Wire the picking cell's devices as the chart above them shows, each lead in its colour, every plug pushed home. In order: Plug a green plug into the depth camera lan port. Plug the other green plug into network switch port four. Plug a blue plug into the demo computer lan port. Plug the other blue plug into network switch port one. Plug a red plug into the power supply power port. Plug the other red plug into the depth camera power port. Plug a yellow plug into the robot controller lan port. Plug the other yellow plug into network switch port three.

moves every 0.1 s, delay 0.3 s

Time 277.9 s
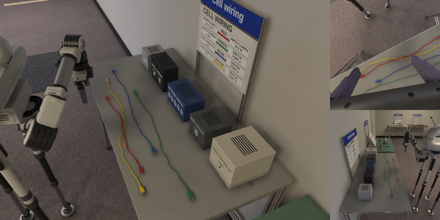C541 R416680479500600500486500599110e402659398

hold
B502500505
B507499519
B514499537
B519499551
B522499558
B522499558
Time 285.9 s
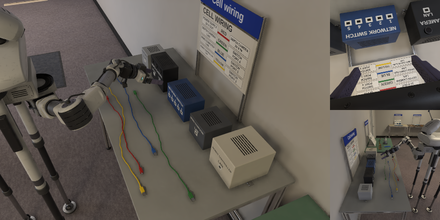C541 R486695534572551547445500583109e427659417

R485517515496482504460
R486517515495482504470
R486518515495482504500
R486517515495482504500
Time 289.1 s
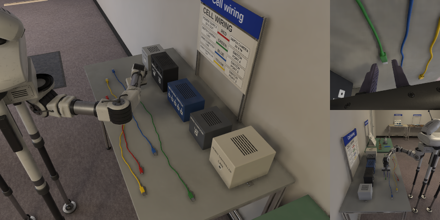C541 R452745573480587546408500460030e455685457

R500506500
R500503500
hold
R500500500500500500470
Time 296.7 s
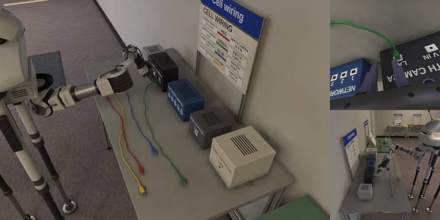C541 R481729572551585510481499598030e454663475

R512503444500515500500e492499463
R512504444500515501500e490498464
R512505444500515501500e488498465
R512504444499515500500e487498466
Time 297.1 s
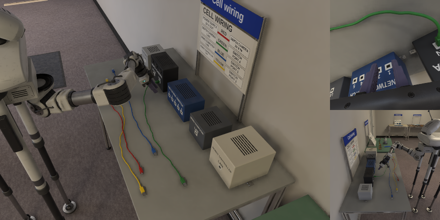C541 R487731548552586499503499600030e452665457

R512503444499515500500e486499468
R512504444500515500500e484499468
R512504444500515501500e483500469
R512504444500515501500e483500472
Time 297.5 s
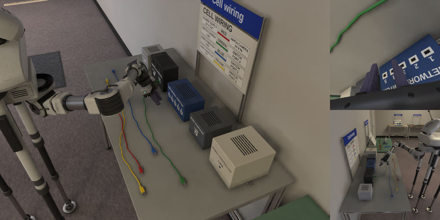C541 R493732523550586487526500597030e446664442

R512504444500514500500e483501474
R512503445499514500500e483501475
R512503445499515500500e484502478
R511504445500515500500e484502480
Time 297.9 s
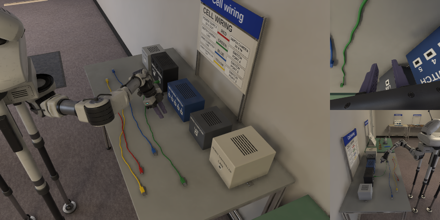C541 R499734499545586477547500588030e439664428

R511504445500514500500e484502481
R512503445500514500500e486502484
R512503445500515500500e487504485
R511504445500515500500e489506487
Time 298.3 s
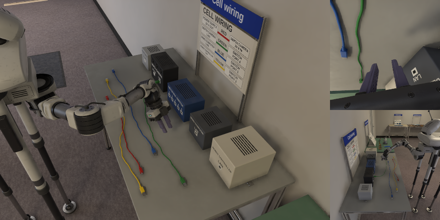C541 R504736475539586467565500576030e432665419

R511504445500514500500e490505489
R511504447500514500500e493505492
R511503449500513500500e495505494
R509503455500512500500
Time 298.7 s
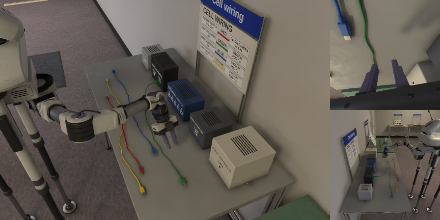C541 R510737451530587460580500560030e426667413

R507502464500509500500
R505501477500506500500
R502500490
hold
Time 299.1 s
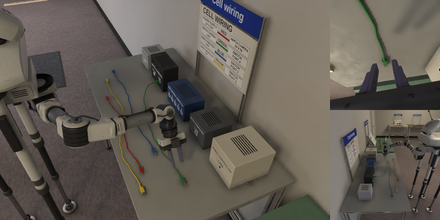C541 R515739430522587455590500543030e425670411

hold
R503505496
R506510492
R506514491500499500500
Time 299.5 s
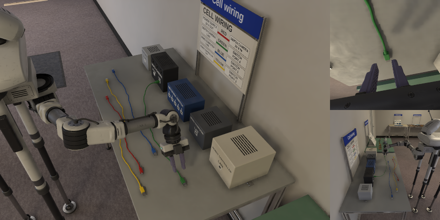C541 R516739426520587455592500540030e425671411

R506515491e502507500
R505515493e504505502
R504513495
R502511497
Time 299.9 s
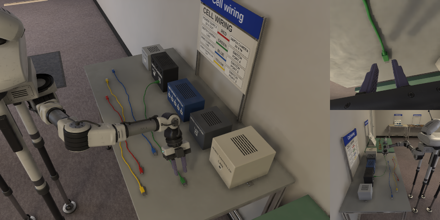C541 R518743422520587455591500541030e426674411

R501509498
R500507500
R500505500
hold
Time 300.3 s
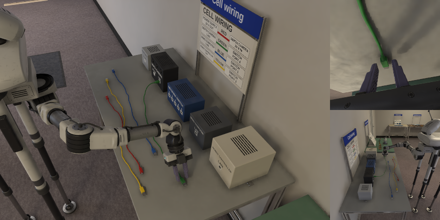C541 R519749420520587455591500541030e427677411

R500501500
R500500500499500500470
hold
hold
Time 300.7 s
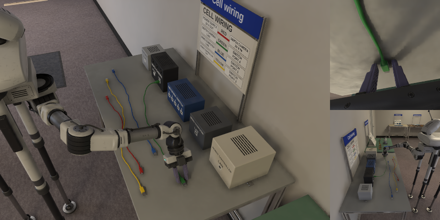C541 R519751420520587455591500541030e427678411

hold
hold
hold
hold
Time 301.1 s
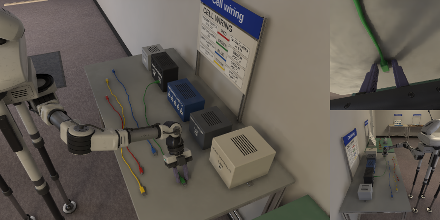C541 R519751420520586454591500541021e427678411

hold
R500488500501497500500
R499475502501493500500
R498468510500489500500e488480495
R496469520500486500500e488479496
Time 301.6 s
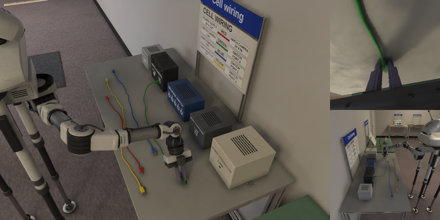C541 R519750420521587454591500541014e426677410

R494479532500483500500e492484498
R492491541500482500500e495491499
R492497545500482500500e499495501
R492499546500482500500e501496502
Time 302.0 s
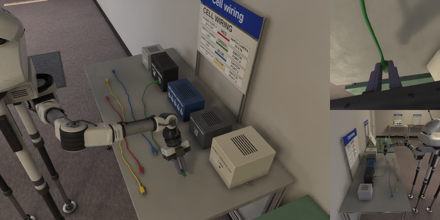C541 R517737429530587460580500560014e422669409

R492499547500482500500e503497503
R491500547500482500500e504498504
R491500546500482501500e505500504
R491500546500482500500e506500505
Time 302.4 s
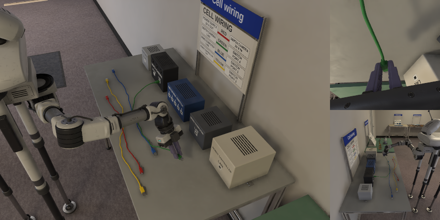C541 R514736446539586468563500578014e422667409

R492500547501482500500e508499507
R491500547500482500500e509501507
R491499546500482500500e510502508
R491499546500482500500e511500510
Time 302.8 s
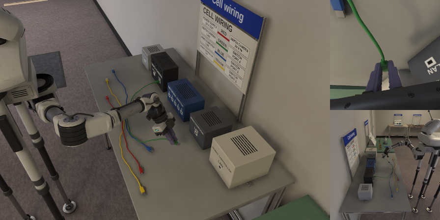C541 R509736469547586482536500593014e424666412

R492499546500482500500e512500511
R491500547500482500500e514503513
R491500547501482501500e513503512
R491499547501482501500e514502515
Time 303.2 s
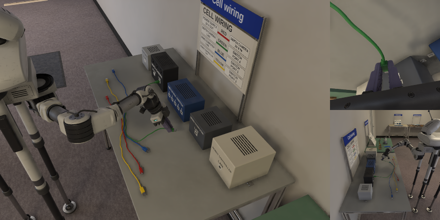C541 R505735487550586493513500599014e429666416

R492499546500482500500e515502516
R494502544500482500500e516505518
R501507538500484500500e515508516
R507511530501486500500
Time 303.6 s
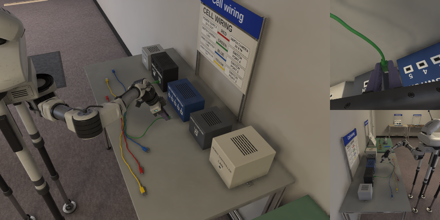C541 R500735510549587509482500598014e436667423

R511512519500490500500
R512511510500494499500
R507507504
R502502501500499500500
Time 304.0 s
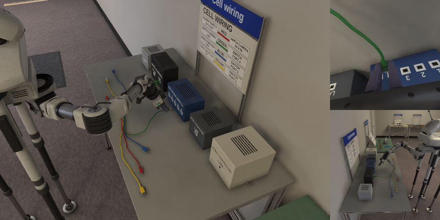C541 R502739523546587519462500593014e441672429

R500500500
hold
R501500499
R505498498501500498500
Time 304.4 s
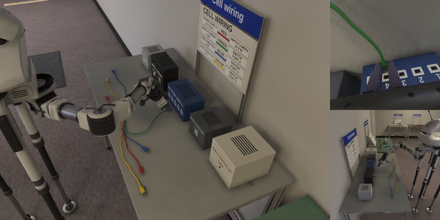C541 R504741524546587520459500591014e442674430

R510496498502500497500
R511497500
R509499502
R506500503e503498505
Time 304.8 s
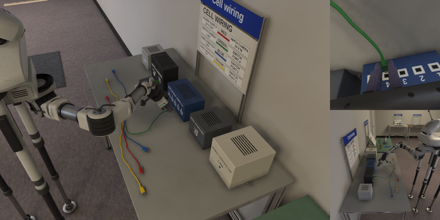C541 R507740524548585522459500591014e442674429

R506500503
R507500503
R508501503
R510500504
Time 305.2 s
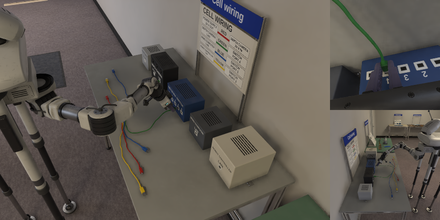C541 R510740525548585522459500591014e443674431

R510500504
R509500504
hold
hold
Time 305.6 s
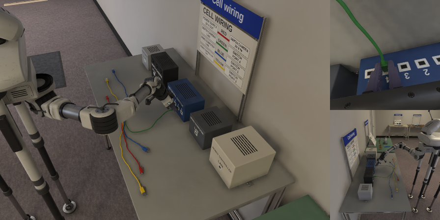C541 R513740526547586521459500591014e445675433

R502500501
R499500499
hold
hold
hold
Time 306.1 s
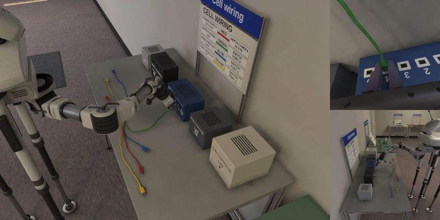C541 R513740526548585521459500591014e445675433

hold
R499500500500500500516
hold
hold
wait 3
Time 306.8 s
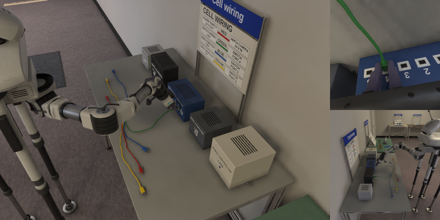C541 R512740526548585522459500591025e445675433

R497494498500501500500
R490484496500504500500e494486495
R483477490500507500500e490478493
R477475483500511500500
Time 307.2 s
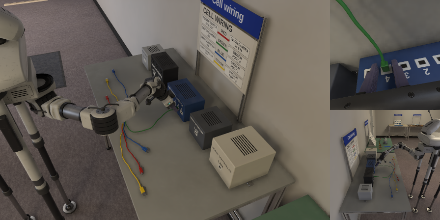C541 R512739526548585521460500592030e444675432

R475482476500515501500
R476494472500518501500
R478503469500518501500e487491488
R479506469500518501500e487491488
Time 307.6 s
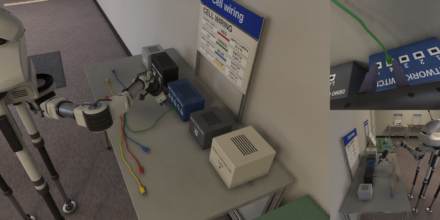C541 R501729517551585512479500598030e439666428

R479506469500518501500e488493490
R480507469499518501500
R480507469499518501500
R479507469500519501500
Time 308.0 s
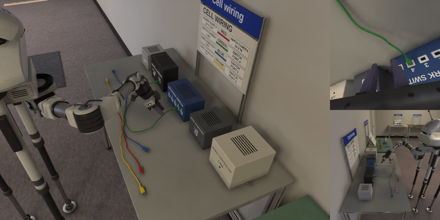C541 R493731505552586499503499600030e433663422

R479507468500519501500e490514484
R479507468500518501500e489516483
R479507469500518501500
R479506469500518500500
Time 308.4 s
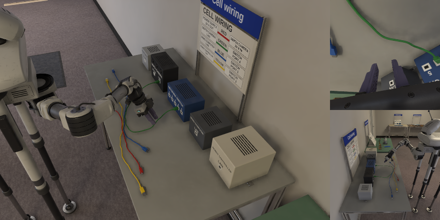C541 R485734491549586485531500595030e428665416

R480506470500517500500
R481506471500517501500e486499490
R483505475500515501500e488498492
R487504481500511501500e490499493
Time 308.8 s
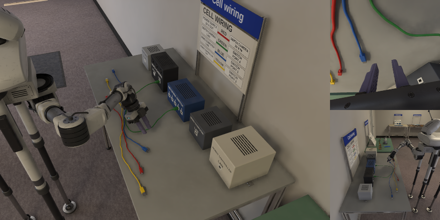C541 R475737475542586471557499582030e422667409

R492503488500507501500
hold
R499500499500501500500
hold
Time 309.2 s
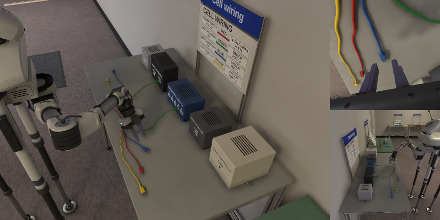C541 R470739468536587466569500573030e417667406

hold
R504505497500498500500
R508510493500497500500
R509513491500497500500
R509514491500497500500
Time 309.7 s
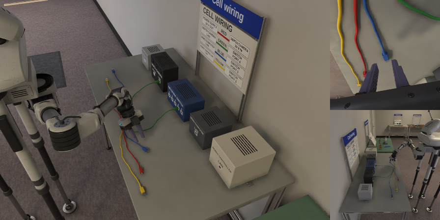C541 R471740468536587466568500573030e417667405

R507514494
R505514495500499500500
R503512497
R501510499500499500500e501502500
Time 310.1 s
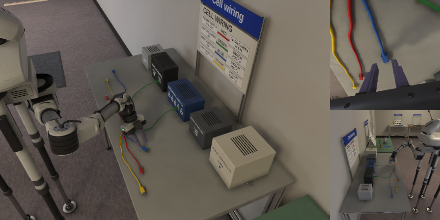C541 R474746464537587467566500575030e416671403

R500507500
R500505500
hold
hold
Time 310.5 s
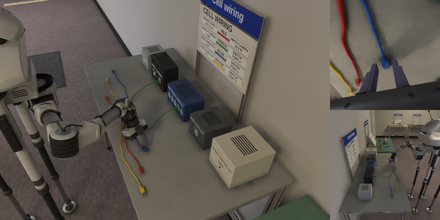C541 R475750463538587468565500576030e416673403

R500500500500500500470
hold
hold
hold
hold
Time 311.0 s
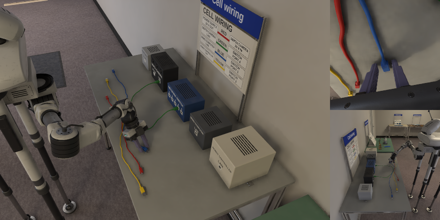C541 R475751463538587468565500576030e416673403

hold
hold
hold
R500487500500498500500
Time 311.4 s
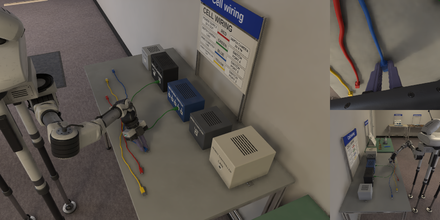C541 R475751463538587468565500576014e416673403

R502474500500495500500
R507468501500491500500e487481497
R513469503500487500500e488482498
R520479505500484500500e492491498
R526491506500482499500e498499500
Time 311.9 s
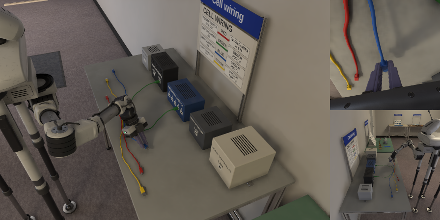C541 R476742464540587471559500581014e413668402

R528497506500482499500
R528498506500482500500
R528499507500482500500
R528499507500481499500
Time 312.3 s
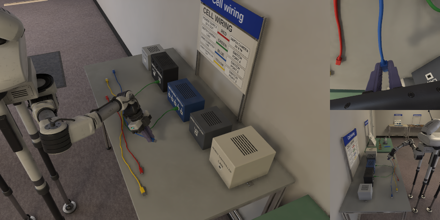C541 R487736466547587482536500593014e411667402

R527499507500481499500e505505502
R527499507500482500500
R528499506500482500500
R528499506500482500500
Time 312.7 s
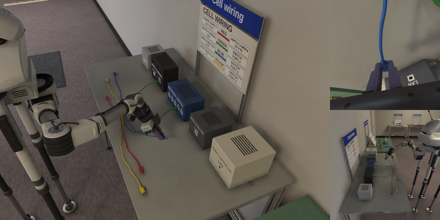C541 R499735470550587496508500600014e413670402

R528500507500482499500e511509505
R528501507500482499500e513509507
R529506508500484500500e517514509
R528511509500487500500e519516511
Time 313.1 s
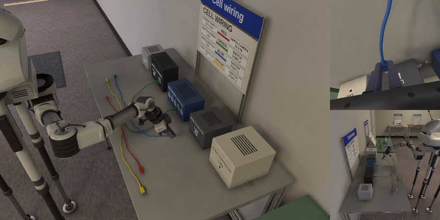C541 R511735473549587509481500598014e418674404

R523513508500491499500
R515511506500494499500
R508506503
hold
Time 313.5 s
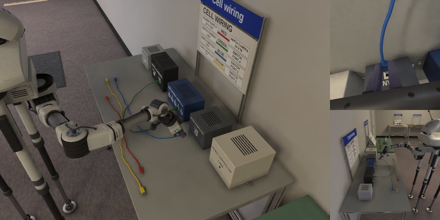C541 R523739477546587519462500592014e425680409

hold
hold
hold
R506498499500500499500
R511497499501500498500
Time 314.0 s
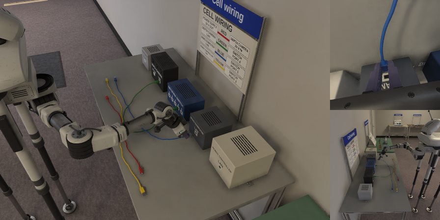C541 R525741478546586520460500591014e426682410

R511498501
R509500502500500499500
R506500503
R506500502
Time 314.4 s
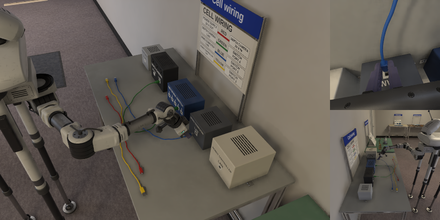C541 R529740478548585521460500591014e428683411

R507500503
R508500504
R509499504e507498507
R510500504e507498507
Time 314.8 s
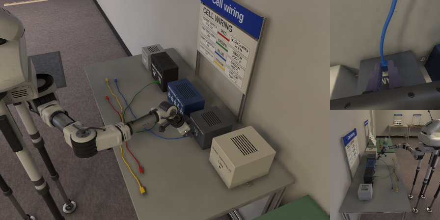C541 R532740479548585521460500591014e430683413

R509500504
hold
hold
R502500501
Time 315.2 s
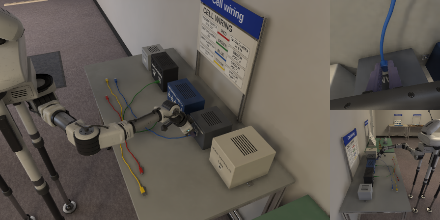C541 R534740480547586520460500592014e432683415

R499500500
R498500500
hold
hold
R500499500500500500500
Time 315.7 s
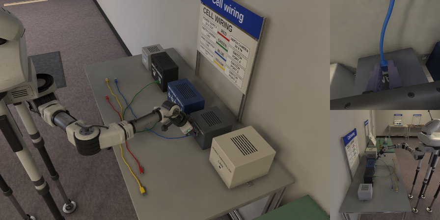C541 R534740480548585521460500592014e432683414

hold
hold
hold
R499500500500500500516
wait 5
R498496499500499500500
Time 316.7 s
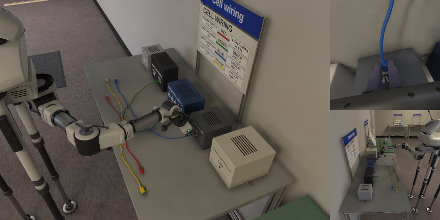C541 R533740480548585521460500592019e432683415

R491485496500496500500
R481476498500492500500
R470474509500489500500
R464479522500486501500e486488490
